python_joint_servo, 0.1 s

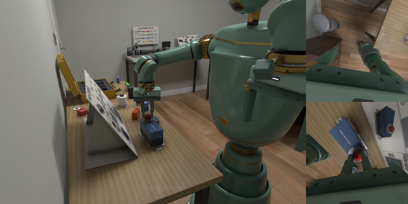R joints 80 35 -75 109 -145 121 139, 453 -138 104, -1 1 -100, 94 -35 -1, 25. L joints 0 122 17 123 148 -94 66, 369 347 275, 0 0 -100, 0 -100 0, 110. Torso joints 301. Base. Camera 717 570 476, -35 -86 -38, -92 38 -1
right.servo_j([1.390, 0.620, -1.315, 1.903, -2.525, 2.111, 2.434])
right.gripper.move(0.025)
left.servo_j([0.001, 2.132, 0.301, 2.155, 2.591, -1.633, 1.148])
left.gripper.move(0.110)
torso.move(0.301)
base.move(0.000, 0.000, 0.000)

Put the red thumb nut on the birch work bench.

right.servo_j([1.460, 0.635, -1.399, 1.906, -2.440, 2.024, 2.016])
right.gripper.move(0.000)
left.servo_j([-0.001, 2.134, 0.302, 2.154, 2.592, -1.632, 1.148])
